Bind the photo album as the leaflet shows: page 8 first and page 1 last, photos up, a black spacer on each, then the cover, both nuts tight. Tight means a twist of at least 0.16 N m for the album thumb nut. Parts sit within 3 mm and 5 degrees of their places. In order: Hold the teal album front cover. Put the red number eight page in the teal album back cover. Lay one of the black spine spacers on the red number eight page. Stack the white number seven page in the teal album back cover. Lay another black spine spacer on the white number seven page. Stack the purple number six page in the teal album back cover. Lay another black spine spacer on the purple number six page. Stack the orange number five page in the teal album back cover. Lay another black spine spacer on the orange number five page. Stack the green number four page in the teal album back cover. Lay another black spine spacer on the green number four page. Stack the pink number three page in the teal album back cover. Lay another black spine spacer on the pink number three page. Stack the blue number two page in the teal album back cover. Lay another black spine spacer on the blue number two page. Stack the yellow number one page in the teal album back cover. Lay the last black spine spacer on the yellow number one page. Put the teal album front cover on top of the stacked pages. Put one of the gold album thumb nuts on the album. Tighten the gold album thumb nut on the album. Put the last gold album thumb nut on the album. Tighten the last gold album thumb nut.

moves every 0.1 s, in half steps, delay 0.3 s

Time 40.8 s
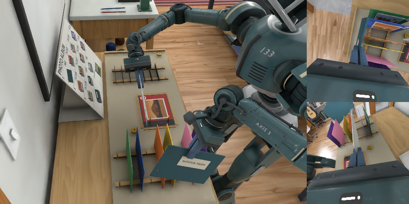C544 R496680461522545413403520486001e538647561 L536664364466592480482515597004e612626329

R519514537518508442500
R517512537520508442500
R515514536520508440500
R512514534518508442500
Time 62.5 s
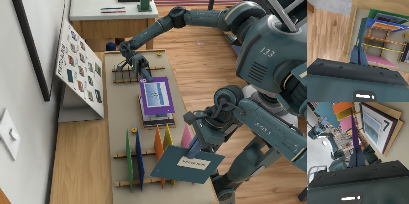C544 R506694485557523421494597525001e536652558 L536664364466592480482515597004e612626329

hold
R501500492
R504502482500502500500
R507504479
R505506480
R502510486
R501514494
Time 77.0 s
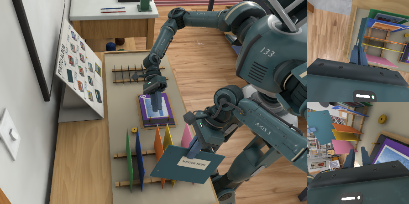C544 R513696440514547413436571528020e535653554 L536664364466592480482515597004e612626329

R493488465487472553500e490512472
R492488467489472553500
R493488465489474553500
R497494463489476549500
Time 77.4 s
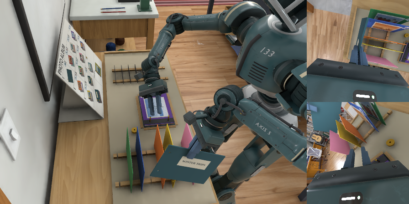C544 R511693433514545412409540506020e533657549 L536664364466592480482515597004e612626329

R497498459490480541500
R502508456494486527500
R506514458498494514500
R504512474499498504500
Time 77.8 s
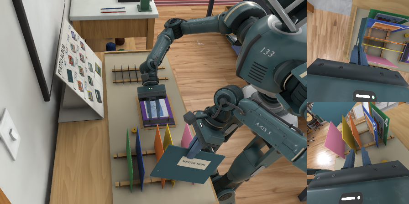C544 R510692424514543411401504486020e531660541 L536664364466592480482515597004e612626329

R501504490
hold
hold
hold
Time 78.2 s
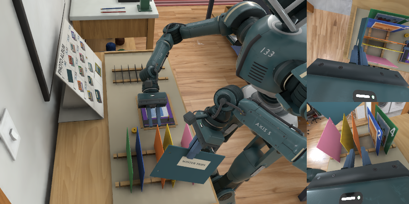C544 R511694418515543411402498483020e530662536 L536664364466592480482515597004e612626329

R502508488
R504514472
R507520461
R507520461
R506514473
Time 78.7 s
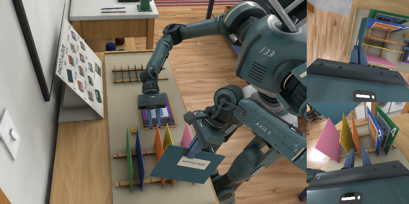C544 R511696415515543411402498483020e530663533 L536664364466592480482515597004e612626329

R502506486
R501502496
hold
hold
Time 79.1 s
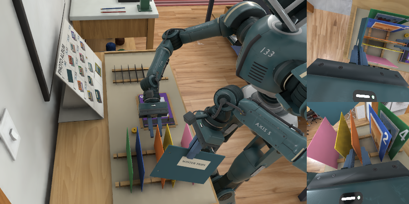C544 R512699409515543411402498483020e529665527 L536664364466592480482515597004e612626329

R500500500498500500480
hold
hold
hold
hold
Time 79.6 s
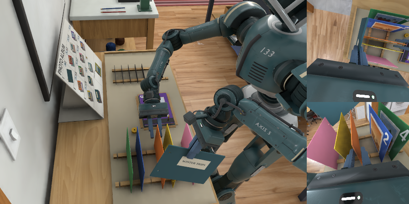C544 R512699409515542411401498483011e530666527 L536664364466592480482515597004e612626329

hold
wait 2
R499484504
R498466512
R493444533
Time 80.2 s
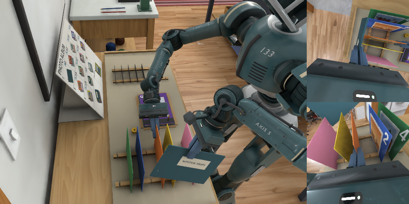C544 R512699409515542411401498483001e530666527 L536664364466592480482515597004e612626329

R488432557
R483436582
R482450601
R479464612
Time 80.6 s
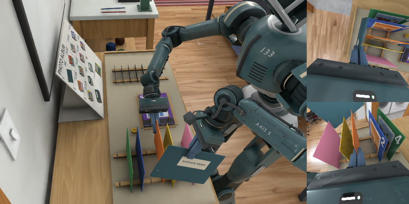C544 R511690414515543411401498483001e529659535 L536664364466592480482515597004e612626329

R478482616e537484582
R478494616501500496500
R483502609503500490500
R489506593507502479500
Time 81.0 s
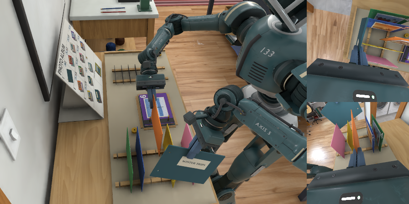C544 R507680437514543411401498483001e535655554 L536664364466592480482515597004e612626329

R498508574511504465500
R505512555514506454500
R508514544517508446500
R509514538518508442500
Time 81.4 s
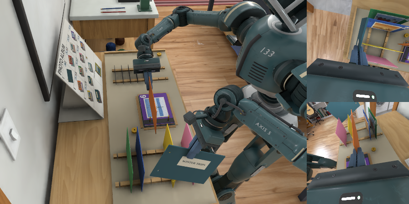C544 R504680460518544412402510485001e542652565 L536664364466592480482515597004e612626329

R507512535518508440500
R508512533518508440500
R504512533518508442500
R502514533518506442500e489498488
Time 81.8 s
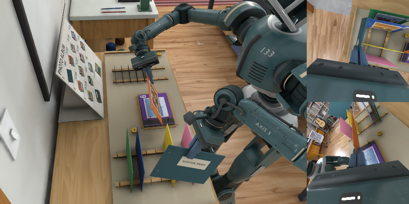C544 R506683469532545416414551494001e542651566 L536664364466592480482515597004e612626329

R500516532518506442500
R498516532520508442500
R498518530520508444500
R498520528517506450500
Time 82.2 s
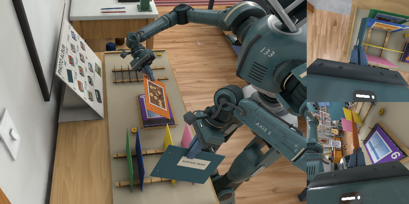C544 R507686477547538420446584508001e540651563 L536664364466592480482515597004e612626329

R497522524512506457500
R498524514508504473500
R499522506504502488500
R500514502
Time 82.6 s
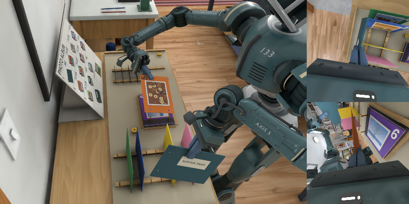C544 R506690483556527421484596522001e538654560 L536664364466592480482515597004e612626329

R500506500500500498500
hold
hold
R500500500
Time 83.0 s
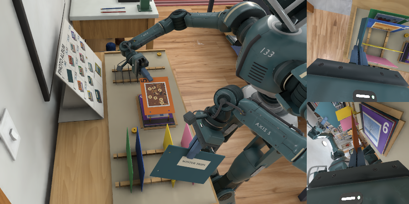C544 R506694485557524421494597525001e538656558 L536664364466592480482515597004e612626329

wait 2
R501500492
R502502484
R503506480502502502500
R502510482
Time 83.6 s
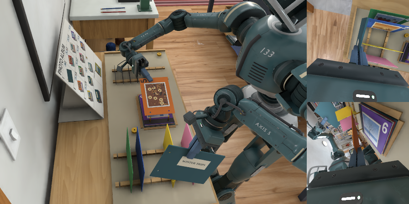C544 R506694484557523421494597525001e538656558 L536664364466592480482515597004e612626329

R501512490
R501514496
R500514500
R500510500
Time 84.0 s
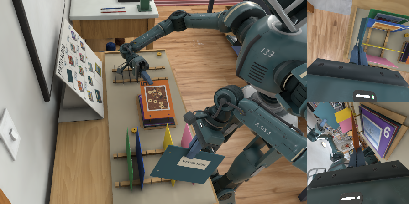C544 R507696481556525421494596526001e537657557 L536664364466592480482515597004e612626329

R500506500
hold
hold
hold
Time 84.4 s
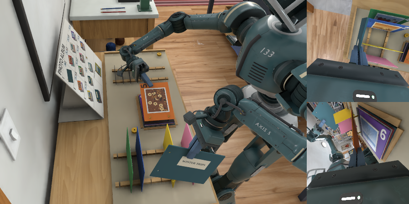C544 R507698480556525421494596526001e537658556 L536664364466592480482515597004e612626329

hold
R500506500
R500514500
R500520500
R500520500
R500514500
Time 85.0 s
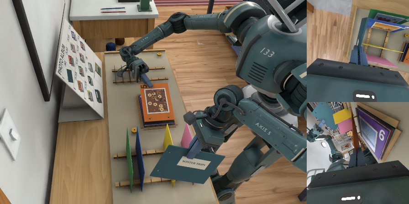C544 R507700480556525421494596526001e537658555 L536664364466592480482515597004e612626329

R500506500500500500540
R500500500500500500540
R500500500500500500540
R500500500500500500540
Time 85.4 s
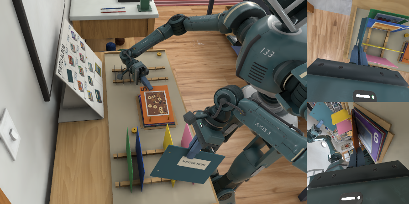C544 R507703480556524421494597525001e537660554 L536664364466592480482515597004e612626329

R500500500500500500540
R500500500500500500534
hold
hold
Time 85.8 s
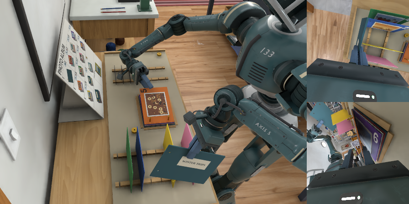C544 R507703480556524421494597525038e537660554 L536664364466592480482515597004e612626329

hold
hold
R500498502
R498496512
